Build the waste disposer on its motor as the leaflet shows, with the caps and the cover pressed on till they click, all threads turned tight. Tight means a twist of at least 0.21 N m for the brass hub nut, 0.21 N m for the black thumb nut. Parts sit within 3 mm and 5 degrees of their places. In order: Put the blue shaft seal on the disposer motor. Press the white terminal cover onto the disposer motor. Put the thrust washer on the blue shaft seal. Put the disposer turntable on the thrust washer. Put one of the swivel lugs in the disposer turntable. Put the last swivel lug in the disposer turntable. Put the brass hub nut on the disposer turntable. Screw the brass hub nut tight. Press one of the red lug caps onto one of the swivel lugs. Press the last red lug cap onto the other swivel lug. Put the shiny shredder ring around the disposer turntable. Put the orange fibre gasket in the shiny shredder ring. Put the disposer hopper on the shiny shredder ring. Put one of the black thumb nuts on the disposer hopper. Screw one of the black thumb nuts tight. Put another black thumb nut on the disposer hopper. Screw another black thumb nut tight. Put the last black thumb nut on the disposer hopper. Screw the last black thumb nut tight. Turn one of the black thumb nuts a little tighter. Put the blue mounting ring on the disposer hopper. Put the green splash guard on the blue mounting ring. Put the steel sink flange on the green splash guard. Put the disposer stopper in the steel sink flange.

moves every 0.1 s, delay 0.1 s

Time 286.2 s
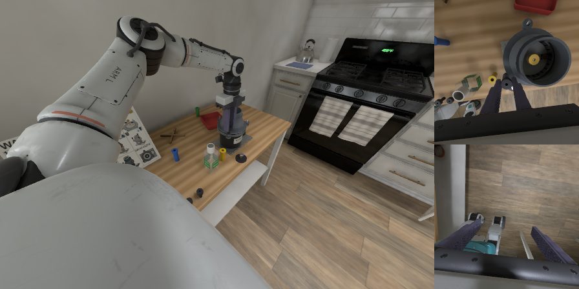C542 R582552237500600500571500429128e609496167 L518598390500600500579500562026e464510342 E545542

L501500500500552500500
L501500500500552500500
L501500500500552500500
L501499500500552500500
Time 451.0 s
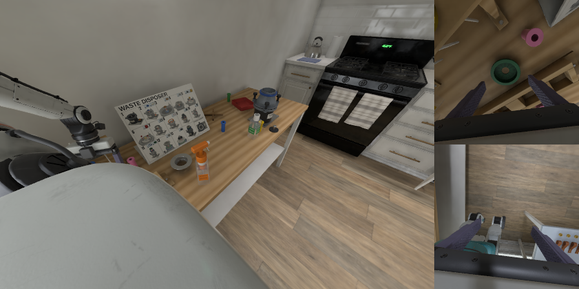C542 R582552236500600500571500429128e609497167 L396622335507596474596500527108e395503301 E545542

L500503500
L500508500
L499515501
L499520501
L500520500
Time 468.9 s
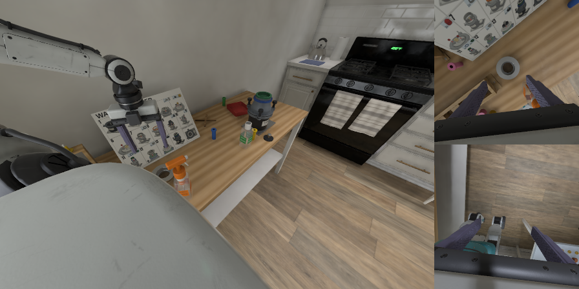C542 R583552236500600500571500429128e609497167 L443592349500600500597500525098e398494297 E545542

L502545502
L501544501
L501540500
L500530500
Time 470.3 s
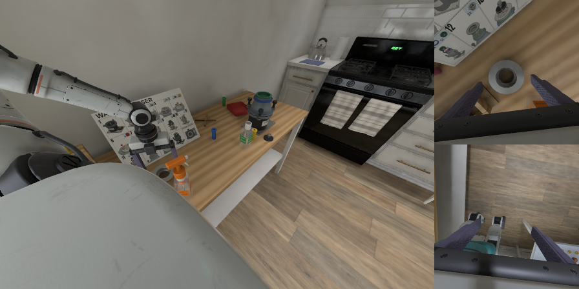C542 R582552236500600500571500429128e609497167 L444622350500600500597500525121e400506312 E545542

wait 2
L500504500
L500508501
L499513501500501500500
L500517500
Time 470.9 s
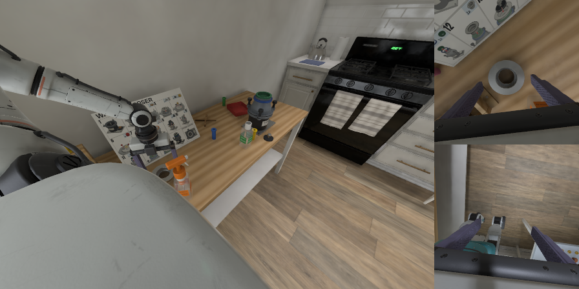C542 R582552236500600500571500429128e609497167 L444623350500600500597500525121e400507313 E545542

L500517500
L500514500
L499509501
L500505500
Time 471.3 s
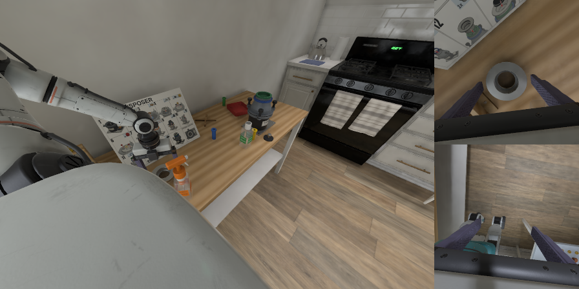C542 R582552236500600500571500429128e609497167 L444630350500600500597500524121e401511316 E545542

hold
hold
hold
L500500500500500501460
L500500500500500500460
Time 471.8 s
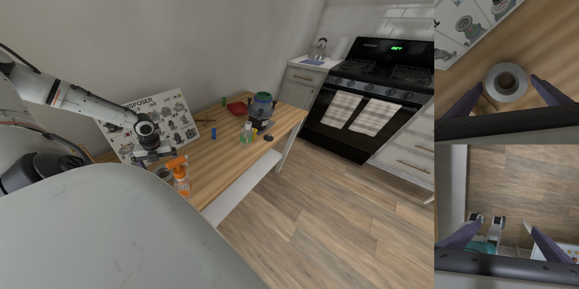C542 R582552236500600500571500429128e609497167 L444632350500600500597500524121e401512317 E545542

L500500500500500500460
hold
L500500500500500500460
L500500500500500500490
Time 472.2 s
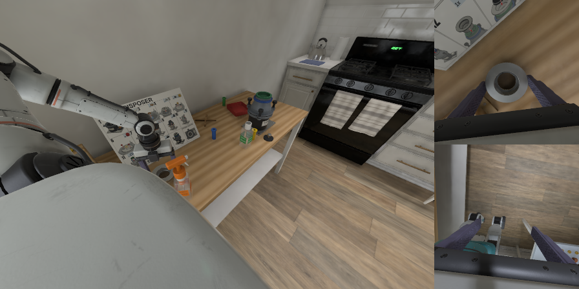C542 R582552236500600500571500429128e609497167 L444631350500600500597500524103e401512317 E545542

L500498500500500500490
L500493499500500500490
L500483500
L500470500
L502459501
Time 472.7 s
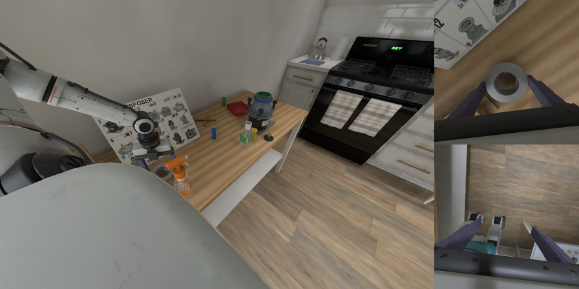C542 R582552236500600500571500429128e609497167 L444628350499600500597500524103e401510315 E545542

L505453502
L511453506
L520457511
L526461515500499500500
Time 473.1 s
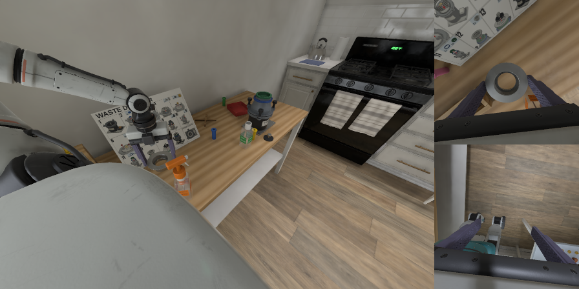C542 R583552236500600500571500429128e609497167 L446608352500600500597500524103e400501308 E545542

L530463517
L532463518
L532463519
L532464518e515513524
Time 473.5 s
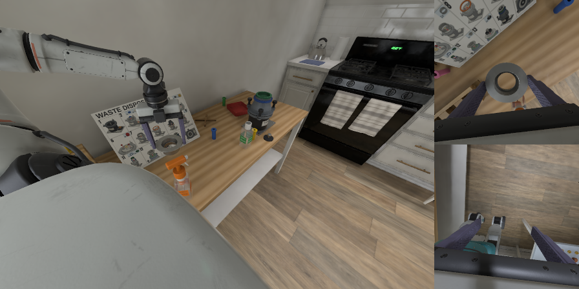C542 R582552236500600500571500429128e609497167 L457593358499600500597501525103e402505314 E545542

L530465518500499499500e520501521
L530465518e526484516
L531463518
L533462518
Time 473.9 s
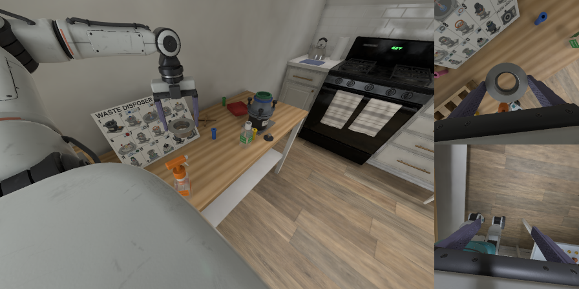C542 R583552236500600500571500429128e609497167 L472576366499600499597501526103e411505323 E545542

L533462518501500499500
L529467516
L522476512
L513485507
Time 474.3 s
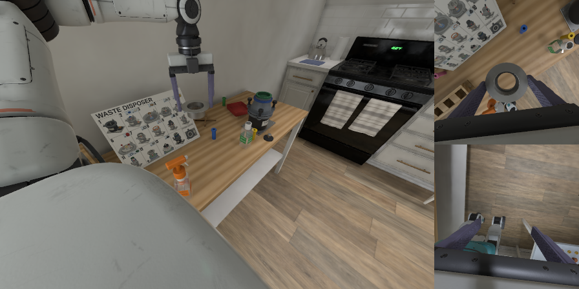C542 R582552236500600500571500429128e609497167 L486560374499600499597501526103e428492327 E545542

L505493503
hold
L500499500
hold
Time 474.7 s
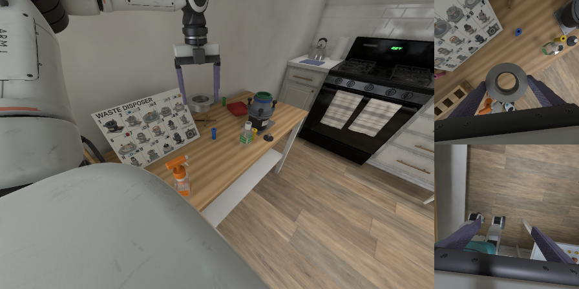C542 R582552236500600500571500429128e609497167 L489556376500600500597500526103e432490327 E545542

hold
B506500500
B515500500
B525500499
B534500499
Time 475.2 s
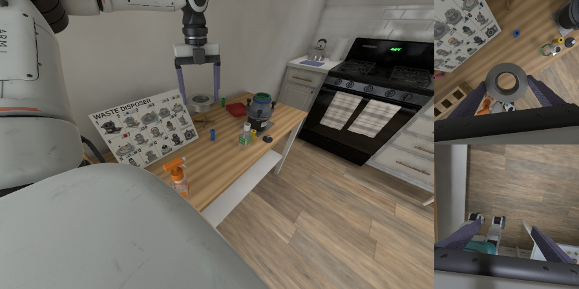C542 R583552236500600500571500429128e608497166 L489556376500600500597500526103e431490326 E545542

B542500499
B548500499
B554500499
B559500499
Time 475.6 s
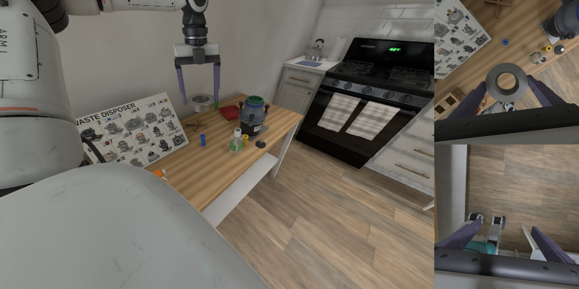C542 R583552236500600500571500429128e607497165 L489556376500600500597500526103e430490325 E545542

B563500498
B566500498
L500500500 B568500499
B568500499
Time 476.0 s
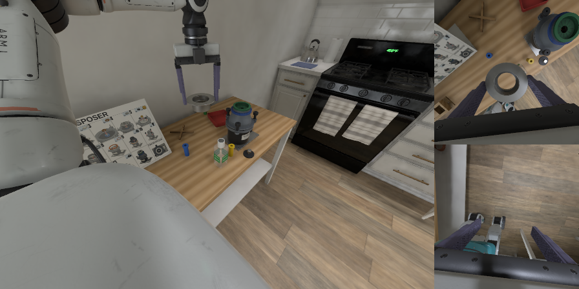C542 R583552236500600500571500429128e606497164 L489556376500600500597500526103e429490324 E545542

B567500498
B564500498
B561500499
B557500499
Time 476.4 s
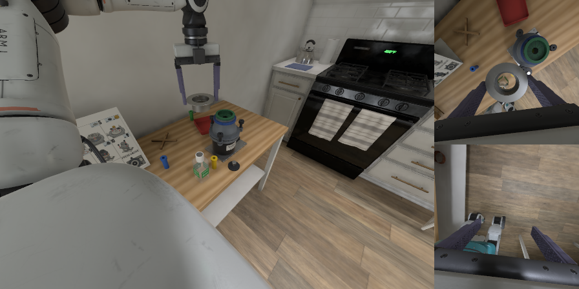C542 R582552236500600500571500429128e606497165 L489556376500600500597500526103e429490325 E545542

B551500499
B544500499
B537500499
B529499499
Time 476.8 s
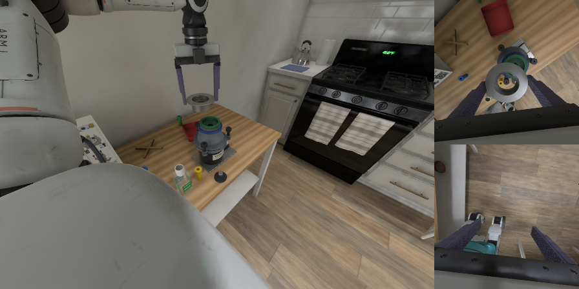C542 R582552236500600500571500429128e607497166 L489556376500600500597500526103e430490325 E545542

B520500499
B511500500
hold
hold
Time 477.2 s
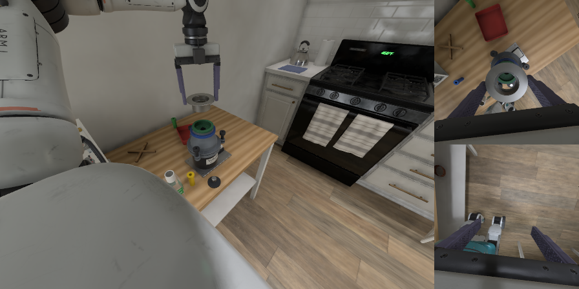C542 R582552236500600500571500429128e608497167 L489556376500600500597500526103e432490327 E545542

hold
hold
hold
L500506500
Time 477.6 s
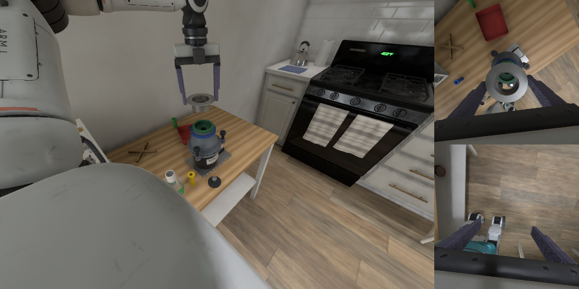C542 R582552236500600500571500429128e609497167 L489556376500600500597500526103e432490327 E545542

L501514499
L501523500501500499500
L501529500
L500528499
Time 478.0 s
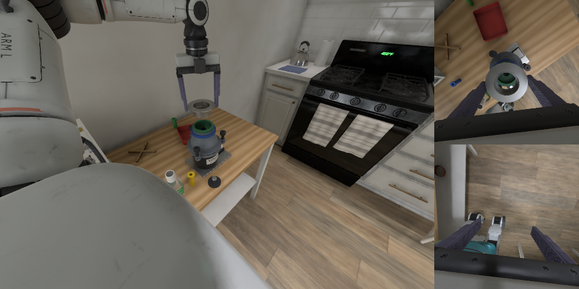C542 R582552236500600500571500429128e609497167 L490564376501600501597499526103e431492328 E545542

L500523500
L500514500
L500507500
L500503500
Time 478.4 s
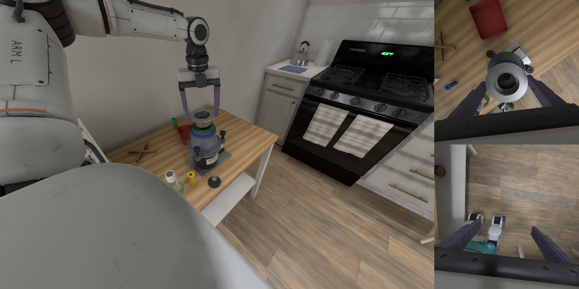C542 R582552236500600500571500429128e609497167 L490573376501600501597499526103e430495330 E545542

hold
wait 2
L500499499
L500500499
L500501500499500499500
